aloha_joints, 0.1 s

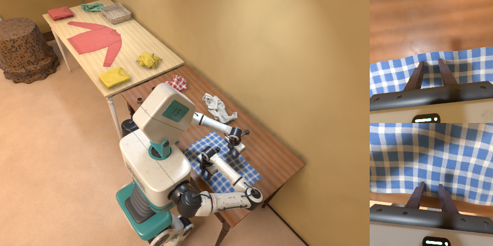R joints 72 29 -88 123 -111 94 94, 334 -72 795, 7 0 -100, -1 -100 0, 41. L joints 83 -8 -95 51 -104 76 61, 582 -63 799, 23 0 -97, -1 -100 -1, 41. Torso joints 304. Base. Camera -231 -515 2118, 41 49 -77, 79 -61 3
[1.450, -0.135, -1.658, 0.883, -1.824, 1.330, 1.056, 0.32, 1.249, 0.499, -1.528, 2.153, -1.935, 1.639, 1.646, 0.32, 0.304, 0.000, 0.000, 0.000]

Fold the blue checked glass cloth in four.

[1.444, -0.140, -1.660, 0.871, -1.825, 1.324, 1.049, 0.32, 1.244, 0.499, -1.532, 2.150, -1.943, 1.634, 1.644, 0.32, 0.304, 0.000, 0.000, 0.000]
